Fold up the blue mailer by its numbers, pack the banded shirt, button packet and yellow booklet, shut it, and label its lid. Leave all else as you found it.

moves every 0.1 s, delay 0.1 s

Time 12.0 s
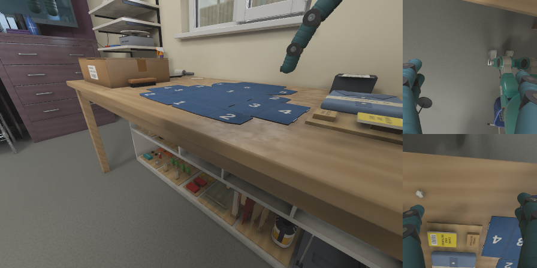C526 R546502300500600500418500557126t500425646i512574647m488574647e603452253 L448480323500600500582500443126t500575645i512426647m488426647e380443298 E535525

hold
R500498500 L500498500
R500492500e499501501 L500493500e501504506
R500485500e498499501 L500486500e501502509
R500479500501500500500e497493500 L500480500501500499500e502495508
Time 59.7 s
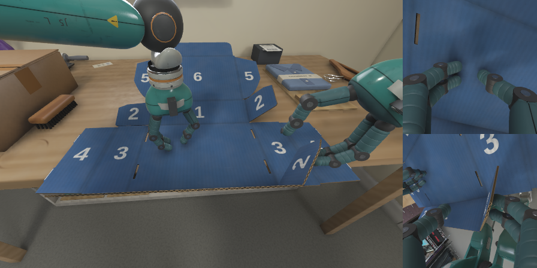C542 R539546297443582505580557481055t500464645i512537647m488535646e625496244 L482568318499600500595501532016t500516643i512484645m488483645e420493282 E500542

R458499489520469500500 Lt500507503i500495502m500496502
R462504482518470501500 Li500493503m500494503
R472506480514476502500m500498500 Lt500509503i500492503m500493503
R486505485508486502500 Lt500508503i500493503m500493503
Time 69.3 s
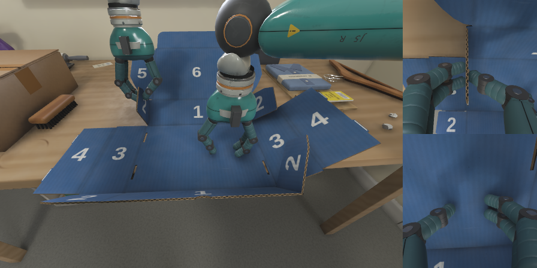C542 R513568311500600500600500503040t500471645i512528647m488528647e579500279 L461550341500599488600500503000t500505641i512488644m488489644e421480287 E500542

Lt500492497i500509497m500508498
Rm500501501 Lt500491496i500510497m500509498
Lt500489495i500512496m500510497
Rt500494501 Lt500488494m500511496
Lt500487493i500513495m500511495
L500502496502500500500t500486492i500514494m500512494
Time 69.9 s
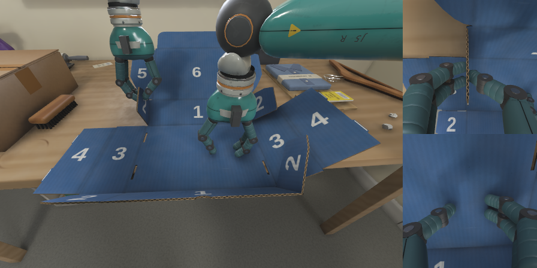C542 R513568311499600500600501503040t500471646i512528647m488528647e580500279 L461550341500599488600500503000t500505642i512489645m488490645e421479287 E500542

Rt500494501 L500502489505500500500t500485492i500515494m500513495
L499503480510500500500
L499504473514500500500t500484491i500516493m500514494
Rt500494501 L499507473513500500500t500483490m500515493
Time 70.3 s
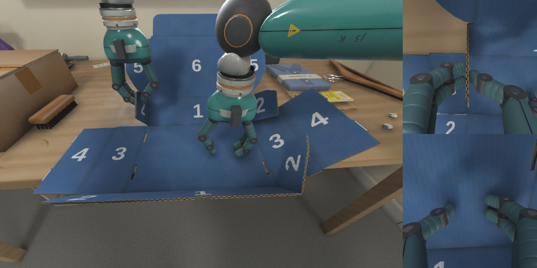C542 R513568311500600500600500503040t500471645i512528646m488528647e579500279 L460550334499600503600501503000t500504642i512490645m488490645e408479283 E500542

Rt500493501m500502501 L500508478509500500500i500516493m500517492
R500500500t500483500i500510500m500512500 L500506487505500500500
R500489500t500480500i500513500m500515500 L501504494
R505469501500500502500i500510500m500515500
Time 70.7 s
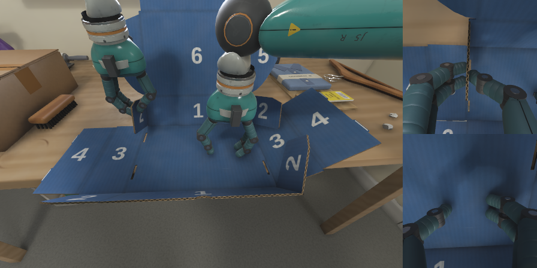C542 R513566310500600500600500503061t500458646i512535647m488536647e580499279 L461551328499599513600501503000t500504642i512490644m488490645e401479279 E500542

R512450500500500505500t500501500i500503500m500504500
R524446500499500510500t500507500m500498500
R537449500499500516500m500496500 L500503499
R547458499499500518500t500504500e562488469
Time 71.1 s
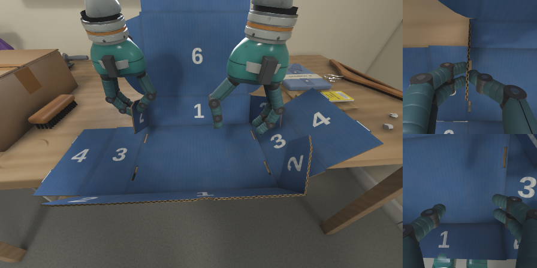C542 R522544311485599500599515503063t500459646i512539647m488540647e597490276 L461551328499599513600500503000t500504642i512490644m488490645e402479279 E500542

R551466497499500518500 Lt500482489i500515494
R554478493498500517500
R556489490498500516500
R560500486499500515500
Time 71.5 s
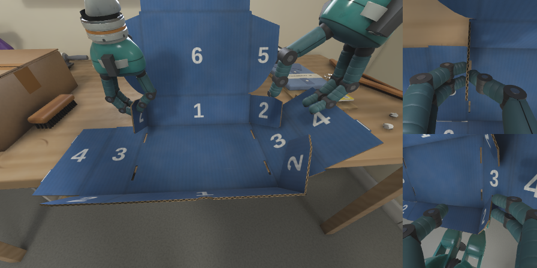C542 R545532308460592499592540503061t500460646i512539647m488539647e621485256 L461551329499599513600500503000t500504642i512490644m488490645e401479279 E500542

R563508484499500514500
R562515484499500512500
R560519486500500511500
R554527491500499509500
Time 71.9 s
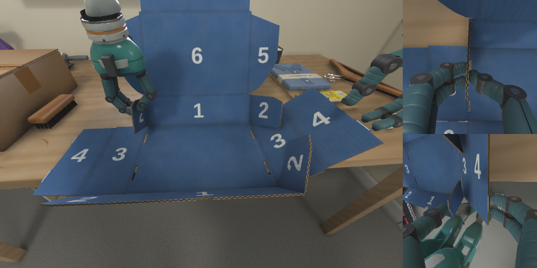C542 R572537301444583499583556502061t500460646i512539647m488539647e634481234 L461551329499599513600500503000t500504642i512490644m488490645e401479279 E500542

R548536496500499507500 Li500514495m500517491
R526536499
R497527500
R482518500 L499503499
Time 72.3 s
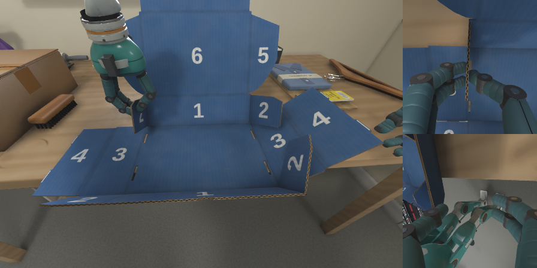C542 R583551300438578498578562503061t500460646i512539647m488539647e634488230 L461551329499599513600500503000t500504642i512490644m488490645e401479279 E500542

R483513499
R489508500
R496503500
hold
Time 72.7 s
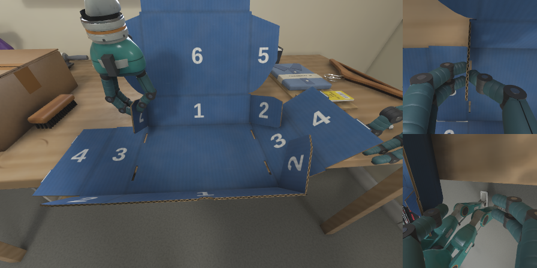C542 R578554300439579498579561503061t500461646i512539647m488539647e633490231 L461551328499599513600500503000t500504642i512490644m488490645e401479279 E500542

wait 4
R500500499
hold
Li500513495m500518490
hold
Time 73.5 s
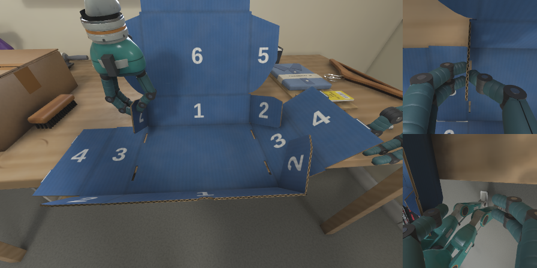C542 R578554300439579498579561503061t500461646i512539647m488539647e633490231 L461551329499599513600500503000t500504642i512490644m488490645e401479279 E500542

hold
R495494500 Lt500480488i500515495m500519489
R489487501500500499500 Lt500479487i500516494m500520489
R480479501500499497500 L500504498500500499500
R472475500500499495500 L499505496503500500500m500521488
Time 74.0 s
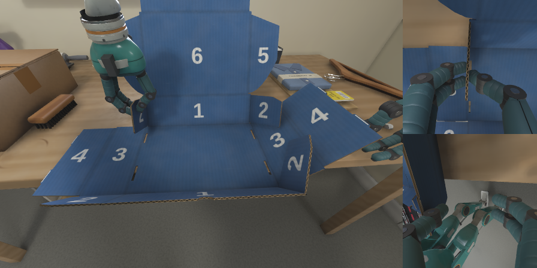C542 R573549300440580498580560503061t500461646i512539647m488539647e633488232 L461551328500599514600500503000t500504642i512490645m488490645e401479279 E500542

R466475498500500494500 L499509489513499501500
R463478498500500494500 L499514482522499501500
R460482498500500494500 L499519479527499500500
R460487498500500495500 L500521482528500500500
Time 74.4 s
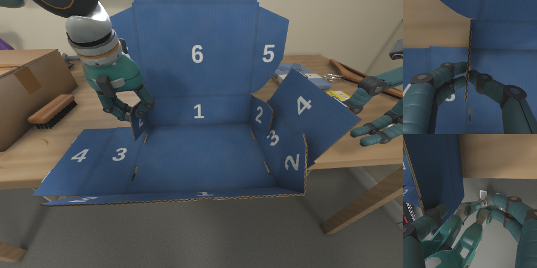C542 R558539299448585498585552504060t500461646i512539647m488539647e631485240 L461554323498591542600501504000t500504642i512491645m488490645e394483274 E500542

R468492498500500496500 L500519488522500500500
R478495499500500497500 L501514494515500499500
R485499499 L501509498
R488503498499500499500 L500508499501499500500
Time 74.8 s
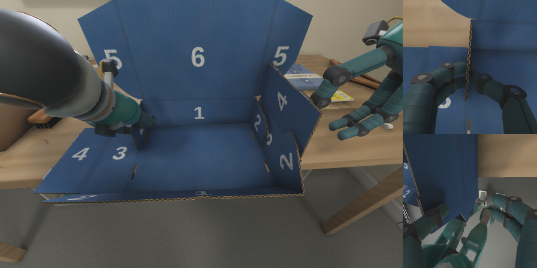C542 R547537298452588499588548504059t500462646i512539647m488539647e627486246 L461558320498577563600500503000t500504642i512490645m488490645e393491270 E500542

R486506497t500498500
R484509495500501499500t500497500 L499507499499500500500
R487516488500506499500
R492521482500512498500
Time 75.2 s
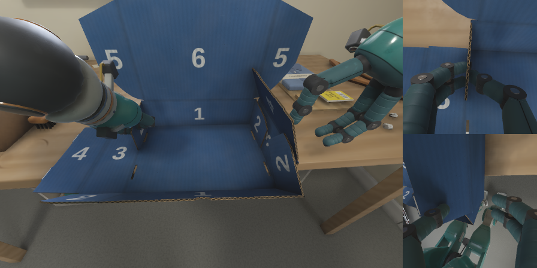C542 R541541295453588500588547500060t500462645i512539647m488539647e626490247 L461558320497577564600500504000t500504642i512490645m488490645e393492270 E500542

R494522480500524499500t500497500
R493519480500534500500e505519475
R489516481500541500500e495538474
R486513484500545499500e483550481
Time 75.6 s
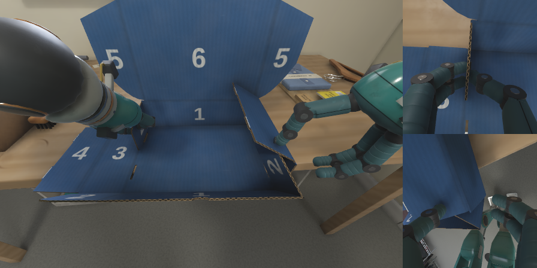C542 R538548287458588521579547461065t500457645i512539647m488539647e627499238 L461558320497577564600500504000t500504642i512490645m488490645e393492270 E500542

R486509488499544498500t500503501e472550494
R487505492497541497500t500504501e466542509
R489505497496537497500t500504501e462535518
R490504503496531497500t500502500i500499500m500498500e461529520
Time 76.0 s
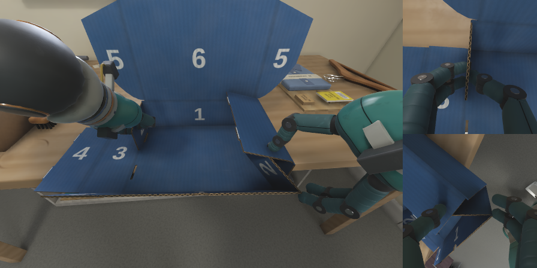C542 R533549284477589539542545422063t500459645i512539647m488539647e614517239 L461558320497577564600500504000t500504642i512490645m488490645e393492270 E500542

R493503514494520496500t500507499i500495499m500494499e469513526
R496502525492510496500t500511499i500491499m500490499e482491535
R498501525492503496500e492482532
R500501517493498497500t500502500i500495500m500496500e498483521
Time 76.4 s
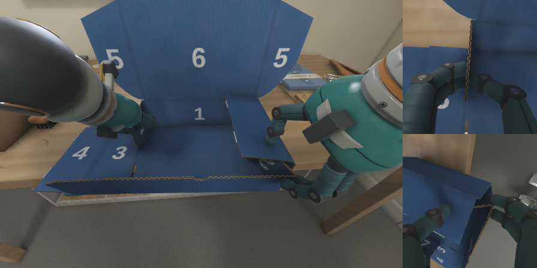C542 R531549291489593535529537411048t500468644i512535646m488532646e606516251 L461558320497577564600500504000t500504642i512490645m488490645e393492270 E500542

R505502502494486498500t500497501i500498500m500501500e511483506
R509503491496473498500t500494501i500499500m500503500
R512504495498463499500t500502501i500495500m500497500
R512504506498456499500t500498500i500504500m500505500
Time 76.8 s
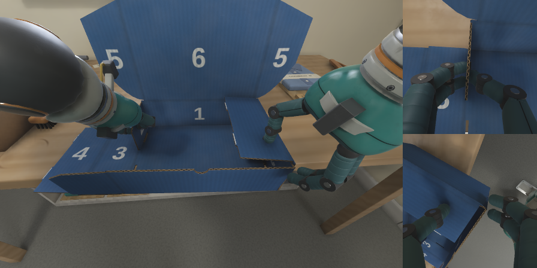C542 R534549290481595526559532426054t500462645i512533646m488533646e614508250 L461558320497577564600500504000t500504642i512490645m488490645e393492270 E500542

R509505517498452498500t500499500
R504506525498451498500t500503500i500501500m500501500
R496509529498454498500t500504500i500495500m500495500
R489513529498460497500t500510499i500489499m500489499
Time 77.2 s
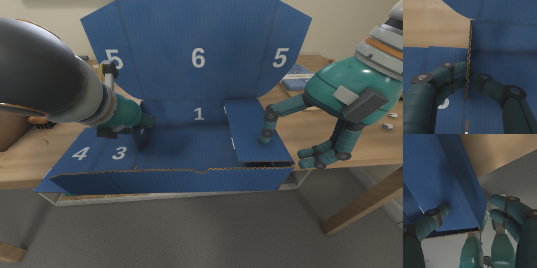C542 R535551298471595507594530481053t500464645i512534646m488534646e615498257 L461558320497577564600500504000t500504642i512490645m488490645e393492270 E500542

R490517519499474497500t500516497i500486498m500485498
R495518509500489497500i500488498m500488498
R499518503t500508499i500492499m500492499
R500517503t500496502i500502501m500502501
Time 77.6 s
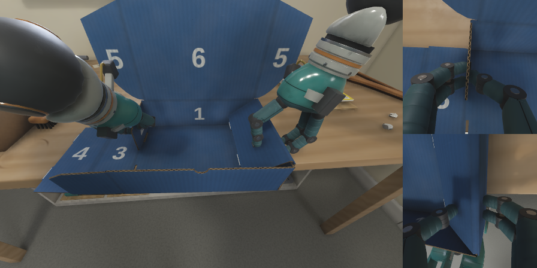C542 R532556303474596499596526504030t500476643i512524645m488524645e609499262 L461558320497577564600500504000t500504642i512490645m488490645e393492270 E500542

R500520502500500499500t500497502i500500501m500500501
R500520500500500498500t500503500i500496500m500496500
R501516500500500497500t500515496i500490498m500490498
R502512500500500497500t500523492i500483495m500483495
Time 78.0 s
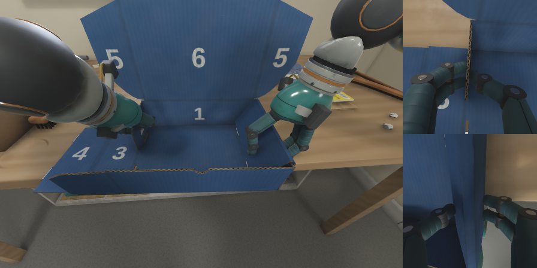C542 R532563303476597500597524504029t500477644i512523645m488523646e608502262 L461558320497577564600500504000t500504642i512490645m488490645e393492270 E500542

R501508500499500497500t500517494
R500505500499500498500t500509498i500489498m500489498
Rt500498502i500496501m500496501
Rt500494504i500500502m500500502
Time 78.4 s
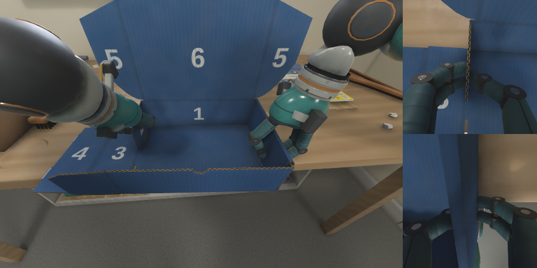C542 R533564303480598499598520504010t500488641i512516644m488515644e607502263 L461558320497577564600500504000t500504642i512490645m488490645e393492270 E500542

Rt500493503i500501501m500501501
Rt500494502i500502501m500502501
Rt500496501
Rt500497501i500501501m500501501
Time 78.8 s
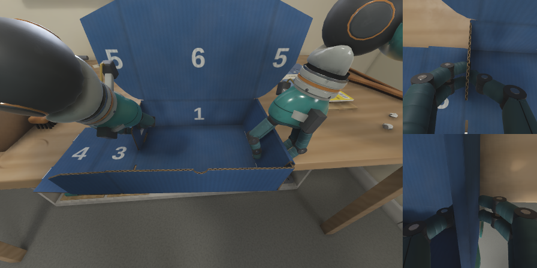C542 R533564303479598499598521504023t500479644i512520645m488519646e607502263 L461558320497577564600500504000t500504642i512490645m488490645e393492270 E500542

Rt500499500
R501503500t500509497i500493498m500493498
R503503500t500520491i500485494m500485494
R504503501500500502500t500527487i500479491m500479491
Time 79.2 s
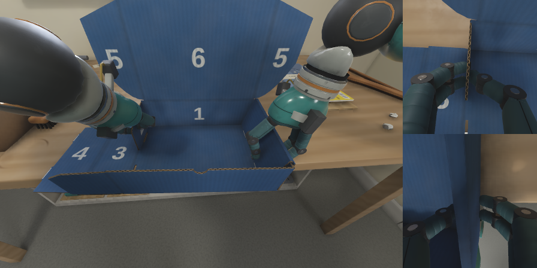C542 R533565303479598499598521504015t500484643i512517645m488516645e607502262 L461558320497577564600500504000t500504642i512490645m488490645e393492270 E500542

R504501501500500504500t500520490
R503500501500500509500t500515493i500482494m500482494
R504500501499500513500t500516492m500483494
R504500501499500516500t500518491
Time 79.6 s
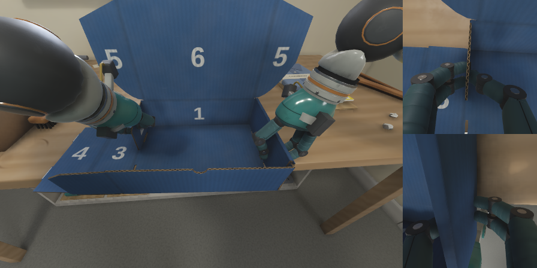C542 R535565303468595499595532503005t500488642i512511643m488510644e611502258 L461558320497577564600500504000t500504642i512490645m488490645e393492270 E500542

R504500501499500517500t500521489m500484493
R504500501500500514500t500523488i500484493
R503500500500500509500
R501498500500500506500
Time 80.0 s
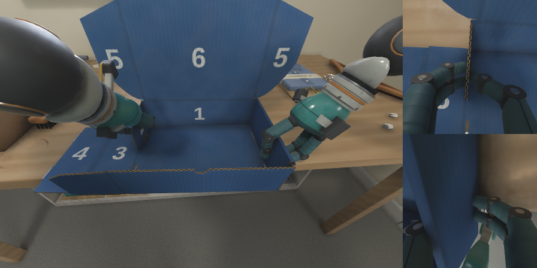C542 R536565303452588498588548503008t500486644i512511644m488511644e615504251 L461558320498577564600500504000t500504642i512491645m488490645e393492270 E500542

Li500514495m500522488
hold
hold
R500499503500499499500 L498508500499499500500
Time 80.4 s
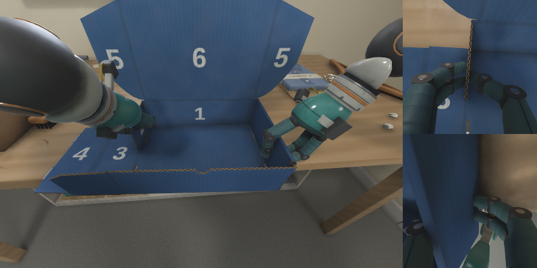C542 R536565303452588499588548503008t500486644i512511644m488511644e616504251 L461558320498577564600500504000t500504642i512491645m488490645e393492270 E500542

R499499506500498492500 L498508500498498500500
R497500511501497482500 L498508501498496500500
R496502515501496474500 L498508502499494500500
R497501515502497476500 L498508502499495500500
